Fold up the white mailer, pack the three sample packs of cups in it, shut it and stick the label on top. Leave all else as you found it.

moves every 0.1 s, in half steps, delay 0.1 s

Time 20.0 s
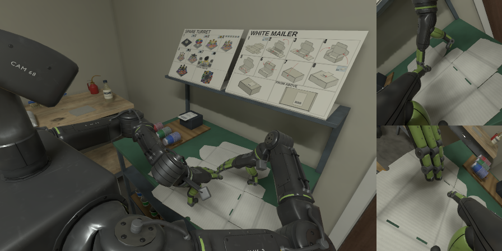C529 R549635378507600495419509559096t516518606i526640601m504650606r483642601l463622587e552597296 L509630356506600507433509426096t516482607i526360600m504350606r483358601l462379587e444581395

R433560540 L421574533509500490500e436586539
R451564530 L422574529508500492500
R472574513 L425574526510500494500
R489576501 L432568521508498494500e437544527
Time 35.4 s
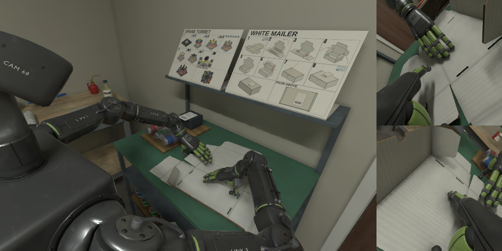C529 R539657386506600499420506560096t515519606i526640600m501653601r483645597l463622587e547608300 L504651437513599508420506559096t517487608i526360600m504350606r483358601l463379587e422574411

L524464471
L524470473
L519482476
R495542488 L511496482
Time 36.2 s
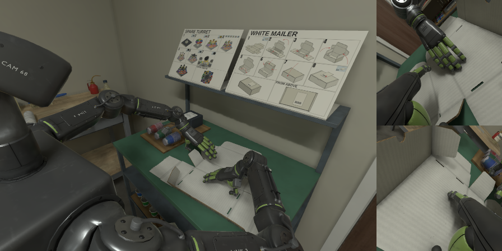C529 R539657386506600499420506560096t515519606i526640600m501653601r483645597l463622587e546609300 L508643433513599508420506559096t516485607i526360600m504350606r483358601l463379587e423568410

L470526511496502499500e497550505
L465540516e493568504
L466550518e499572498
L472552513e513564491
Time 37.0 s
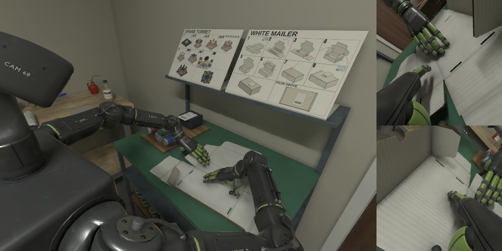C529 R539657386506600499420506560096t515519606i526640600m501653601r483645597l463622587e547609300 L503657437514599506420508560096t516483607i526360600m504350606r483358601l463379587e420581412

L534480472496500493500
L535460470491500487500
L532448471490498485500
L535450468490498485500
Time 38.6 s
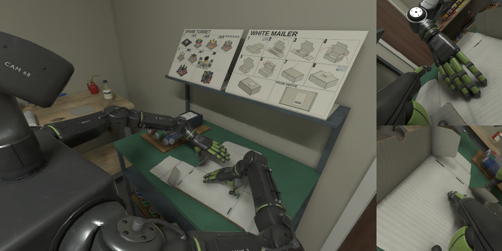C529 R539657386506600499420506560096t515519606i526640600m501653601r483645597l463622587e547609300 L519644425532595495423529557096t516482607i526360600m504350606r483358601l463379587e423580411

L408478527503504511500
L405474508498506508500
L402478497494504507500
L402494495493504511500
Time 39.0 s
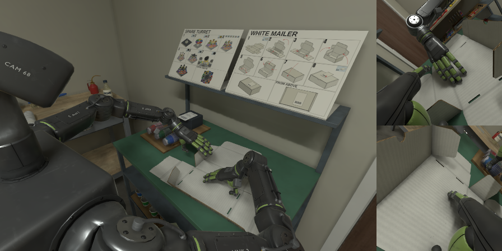C529 R539657386506600499420506560096t515519606i526640600m501653601r483645597l463622587e547609300 L499638429526596494423525559096t516482607i526360600m504350606r483358601l463379587e405572417

L399514498494502513500
L401532501496500515500
L404540502498500516500
L415552502502500517500
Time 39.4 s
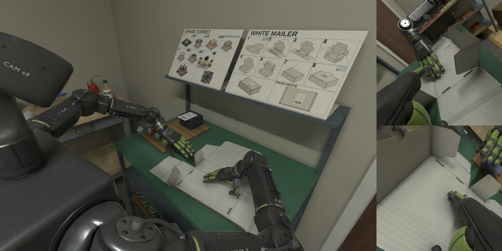C529 R539657386506600499420506560096t515519606i526640600m501653601r483645597l463622587e547609300 L477644429516598491421518559096t516482607i526360600m504350606r483358601l463379587e390569419

L425564503508500519500
L448566503509500515500
L478556498
L497538497
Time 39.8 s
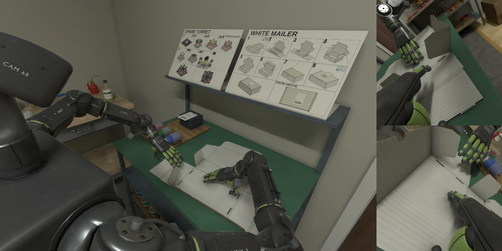C529 R539657386506600499420506560096t515519606i526640600m501653601r483645597l463622587e547609300 L466656429507600495420508559096t516482607i526360600m504350606r483358601l463379587e386572419

L503518497
L501506498
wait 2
L501504496
L503504495
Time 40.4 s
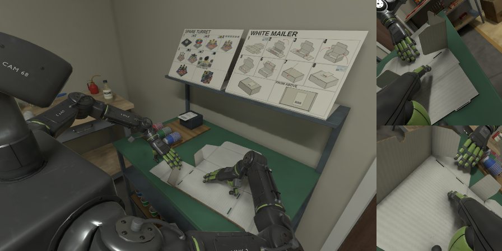C529 R539657386506600499420506560096t515519606i526640600m501653601r483645597l463622587e547609300 L466658429506600496420508559096t516483606i526360600m504350606r483358601l463379587e387573419

L506504491
L508504492
L508504492
L508504492
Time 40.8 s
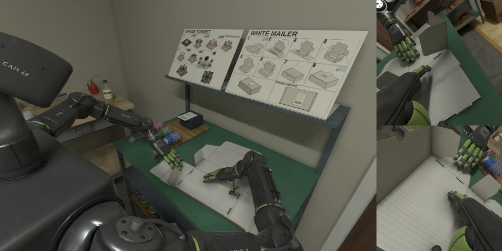C529 R539657386506600499420506560096t515519606i526640600m501653601r483645597l463622587e547609300 L468658428506600496420508559096t516483606i526360600m504350606r483358601l463379587e388573419

L509504490
L498502499500500500500
hold
hold
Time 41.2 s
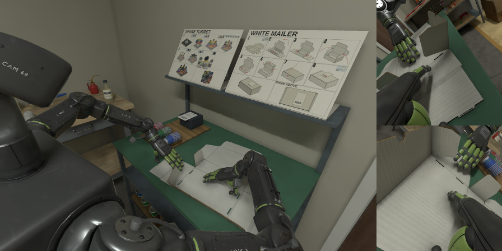C529 R539657386506600499420506560096t515519606i526640600m501653601r483645597l463622587e547609300 L468658428506600496420507559096t516483607i526360600m504350606r483358601l463379587e388572419

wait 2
L501502496
L503502495
L506504493
hold
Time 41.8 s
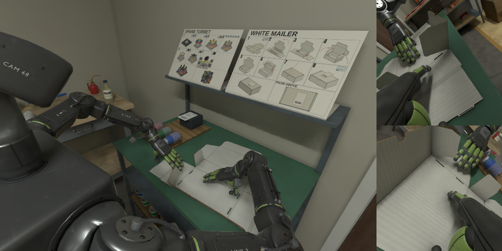C529 R539657386506600499420506560096t515519606i526640600m501653601r483645597l463622587e547609300 L468658428506600496420507559096t516484607i526360600m504350606r483358601l463379587e388572419

L504504493
L504504493
L506502493
L506500491
L506496491
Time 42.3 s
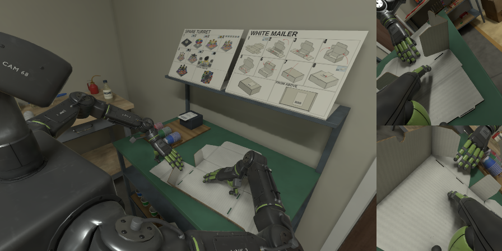C529 R539657386506600499420506560096t515519606i526640600m501653601r483645597l463622587e547609300 L469657428506600496419507559096t516485607i526360600m504350606r483358601l463379587e389572419

L506494491
L506488491
L509482490
L512478487
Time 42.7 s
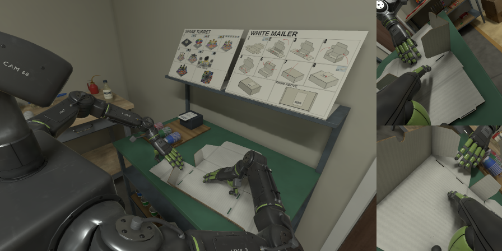C529 R539657386506600499420506560096t515519606i526640600m501653601r483645597l463622587e547609300 L469655428506600496419507559096t516486608i526360600m504350606r483358601l463379587e388571419

L514472485
L519468482
L522466479
L527464476
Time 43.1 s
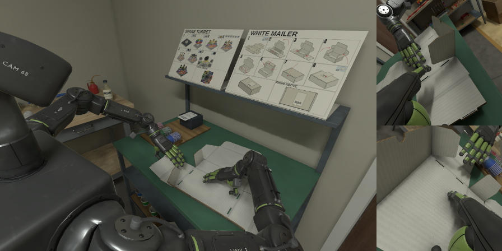C529 R539657386506600499420506560096t515518606i526640601m501653602r483645597l463622587e547609300 L471648426506600496419507559096t517488609i526360600m504350606r483358601l463379587e388566419

L532464471
L532468471
L522484479
L511500489
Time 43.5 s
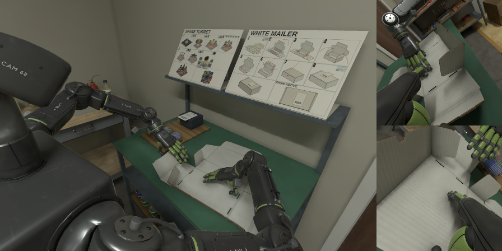C529 R539657386506600499420505560096t515519606i526640601m501653602r483645597l463622587e546609300 L476641423506600496419507559096t516485607i526360600m504350606r483358601l463379587e391561418

hold
hold
L484516506
L469526517
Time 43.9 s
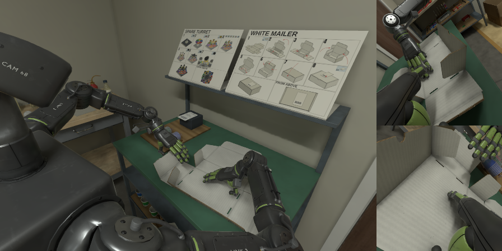C529 R539657386506600499420505560096t515519606i526640601m501653602r483645597l463622587e547609300 L475641423506600496420507559096t516484607i526360600m504350606r483358601l463379587e390562418

L460542525
L462554527
L467562522
L477558515499500502500
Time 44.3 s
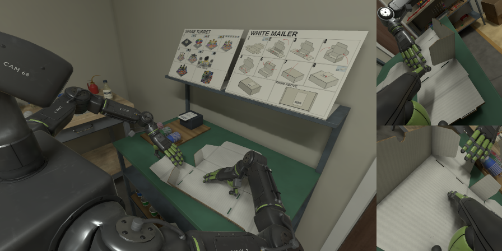C529 R539657386506600499420506560096t515519606i526640600m501653601r483645597l463622587e547609300 L467652428506600496420508559096t516483607i526360600m504350606r483358601l463379587e386569419

L496540501
L512520487501500498500
L515502473500500485500
L514490464500502477500
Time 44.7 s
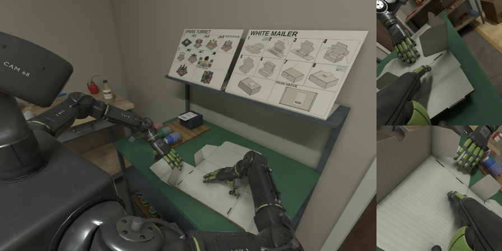C529 R539657386506600499420505560096t515519606i526640600m501653602r483645597l463622587e547609300 L468657426510599495420511559096t516483607i526360600m504350606r483358601l463379587e386573419

L522480473505500489500
L534476482511498507500
L535472484515498521500
L527468484520498528500
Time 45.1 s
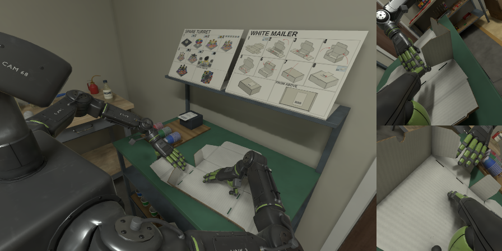C529 R539657386506600499420506560096t515519606i526640601m501653602r483645597l463622587e547609300 L474652422509600502420506559096t517484607i526360600m504350606r483358601l463379587e389566419

L521466485521498530500e576438485
L515466490521498530500e571450482
L513466489523498531500e570456477
L516460488523498529500e571460473
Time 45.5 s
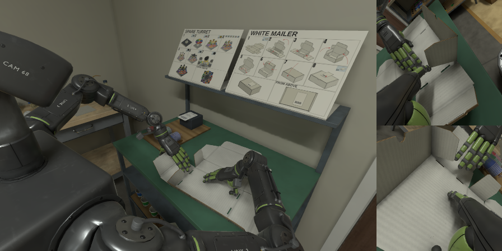C529 R539657386506600499420506560096t515519606i526640600m501653602r483645597l463622587e546608300 L477644420487598517420479557096t516483607i526360601m504350606r483358601l463379587e402551414

L526452480519498524500e564474476
L536448472510498515500e550492482
L542450468497500497500e524510496
L542456468485502479500e497526510
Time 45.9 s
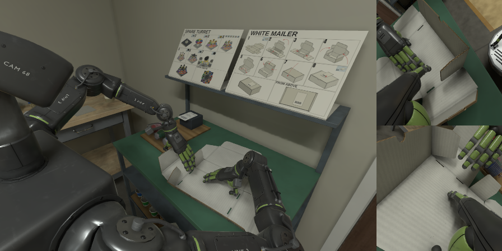C529 R539657386506600499420505560096t515519606i526640600m501653601r483645597l463622587e547609300 L484633415478594524423468554096t516483607i526360601m504350606r483358601l463379587e410545410

L539466469479502472500
L539476469479502472500
L539482469479502472500
L539486471479502470500
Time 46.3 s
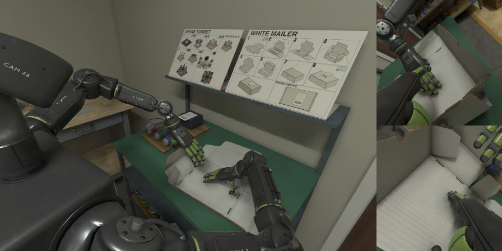C529 R539657386506600499420506560096t515519606i526640600m501653601r483645597l463622587e547609300 L494627407499600509419493559096t516483607i526360601m504350606r483358601l463379587e406551413

L537492470477502469500
L534498472477502471500
L534504474479504472500
L526506478480502472500
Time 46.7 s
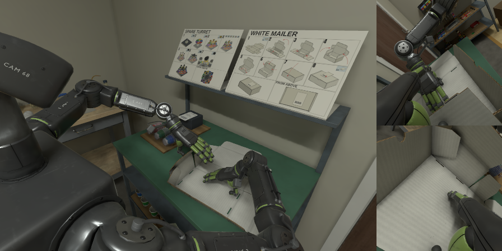C529 R539657386506600499420506560096t515519606i526640600m501653601r483645597l463622587e547609300 L503625401521598493422521559096t516483607i526360601m504350606r483358601l463379587e403563417

L496500501491500487500
L459492529503500505500
L434484547509500513500
L421484556511498513500
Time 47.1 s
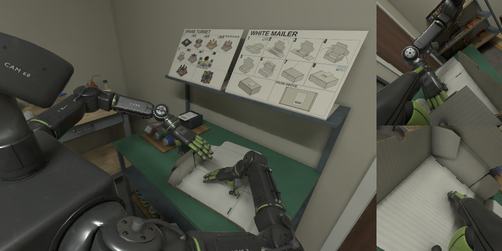C529 R539657386506600499420506560096t515519606i526640600m501653601r483645597l463622587e547609300 L497623405522597492423523559096t516483607i526360601m504350606r483358601l463379587e396563418

L416484560
L421488558501500504500
L451494537
L484502512
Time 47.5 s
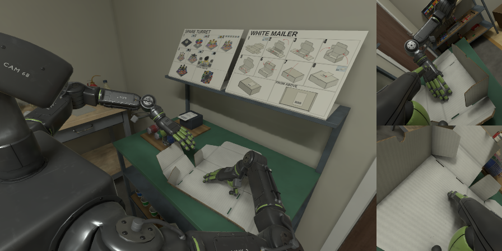C529 R539657386506600499420506560096t515519606i526640600m501653601r483645597l463622587e547609300 L482620416519598494421518559096t516483607i526360601m504350606r483358601l463379587e383562418

hold
hold
L499502498
hold
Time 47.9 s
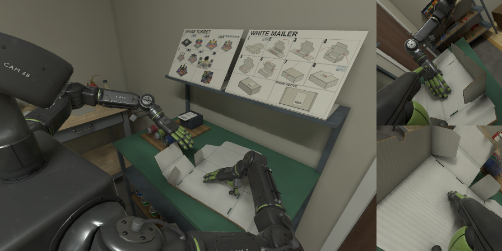C529 R539657386506600499420506560096t515519606i526640600m501653601r483645597l463622587e547609300 L482620416518598494421518559096t516483607i526360601m504350606r483358601l463379587e383562418

L495484503
L487452509
L482428512
L480422513
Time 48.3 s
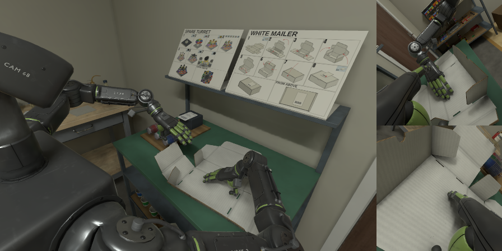C529 R539657386506600499420506560096t515519606i526640600m501653601r483645597l463622587e547609300 L480611418518598494421518559096t516483607i526360601m504350606r483358601l463379587e381558417

L485440510
L493472504
hold
hold
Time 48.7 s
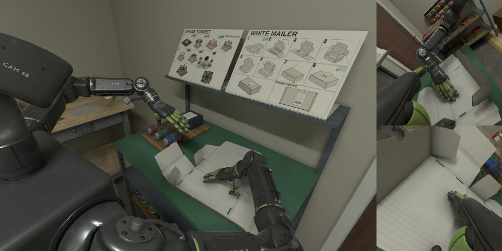C529 R539657386506600499420506560096t515519606i526640600m501653601r483645597l463622587e547609300 L478602419518598494421518559096t516483607i526360601m504350606r483358601l463379587e379555416

hold
L498502499
hold
L505500497501502496500
L515496491499502489500
L525490484497504481500e519512505
L534484482497504472500e519514505
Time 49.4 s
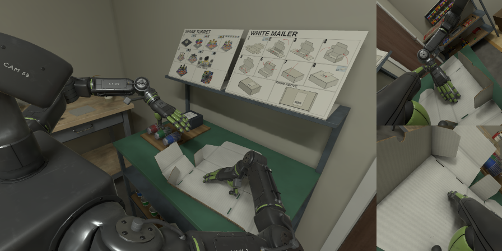C529 R539657386506600499420506560096t515519606i526640600m501653601r483645597l463622587e547609300 L480601418524597493423523560096t516483607i526360601m504350606r483358601l463379587e379556417

L542478480497502466500e519522507
L551470480494500459500e521528508
L554460483494496453500e521530508
L554458490496490451500e514538508
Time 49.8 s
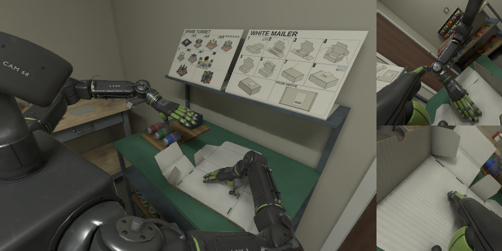C529 R539657386506600499420506560096t515519606i526640600m501653601r483645597l463622587e547609300 L492595414549587490433544560096t516483607i526360601m504350606r483358601l463379587e380559417

L554454500496482451500e516540508
L548456513495474455500e519538507
L541462525496468460500e515542506
L534472536499462467500e513544506
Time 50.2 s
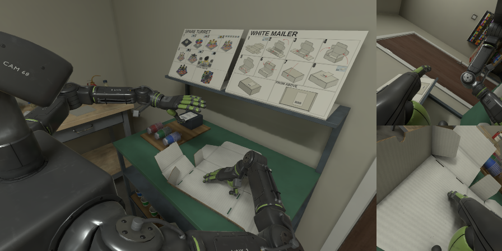C529 R539657386506600499420506560096t515519606i526640600m501653601r483645597l463622587e547609300 L504584415576565498444567549096t516483607i526360601m504350606r483358601l462379587e380566418

L525490548499456479500e511550505
Re487508526 L511514553498452491500e512550503
L500534554498454506500
Re487510526 L488556553499456520500e512542501
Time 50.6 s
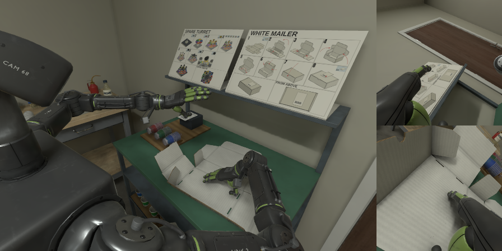C529 R539657386506600499420506560096t515519606i526640600m501653601r483645597l463622587e547608300 L508583426580556523439574529096t516483607i526360601m504350606r483358601l462379587e379574419

L481560549499460529500e515542500
L474564543496468538500e523536500
L471554538495478544500e525526500
L470544527490488545500e531524500
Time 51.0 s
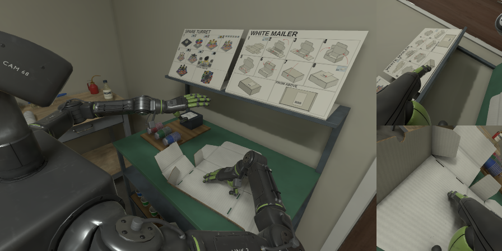C529 R539657386506600499420506560096t515519606i526640600m501653601r483645597l463622587e547608300 L503596437555573540418557508096t516483607i526360601m504350606r483358601l463379587e380583418

L467536514489498543500e533526499
L464532497485510542500e532524498
L461528482482520539500e534528497
L461520467481530532500e534526497
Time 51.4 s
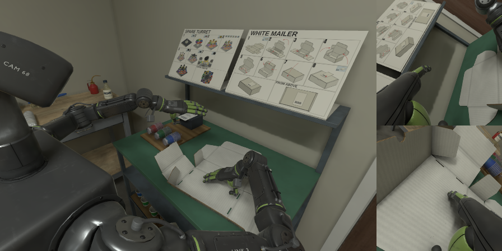C529 R539657386506600499420506560096t515519606i526640600m501653601r483645597l463622587e547608300 L495604439529590531404529506096t516483607i526360601m504350606r483358601l463379587e385588418

L463512459481536526500e530524496
L462504457482540520500e530522496
L464500455484542514500e530520496
L465496460485540509500e530520496
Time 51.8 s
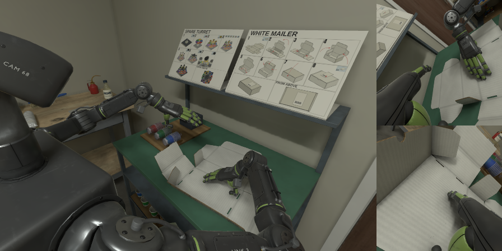C529 R539657386506600499420506560096t515519606i526640600m501653601r483645597l463622587e547608300 L486606429518598512406514530096t516483607i526360601m504350606r483358601l463379587e388592417

L470492465487538503500e528518495
L472492472487534501500e526516495
L479492478490526499500
L484496483494518498500
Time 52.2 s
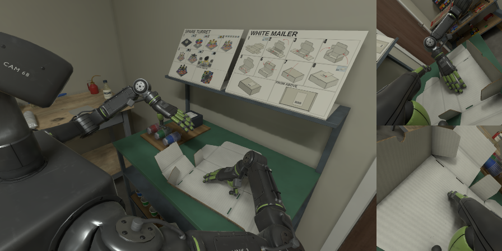C529 R539657386506600499420506560096t515519606i526640600m501653601r483645597l463622587e547608300 L480603421518598498417516554096t516483607i526360601m504350606r483358601l463379587e390596416

L488498491496512499500
hold
hold
L500502500
